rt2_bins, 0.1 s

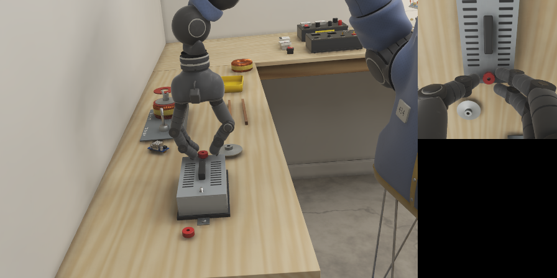R 656 0 79, 0 0 -100, 97 -25 0, 24, tips 0 -24 177, 15 23 178, -15 22 178. Camera 755 906 494, -11 -91 -40, -98 16 -9

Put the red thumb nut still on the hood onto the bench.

0 129 128 129 128 128 101 215 128 128 128 128 128 128 128 128 128
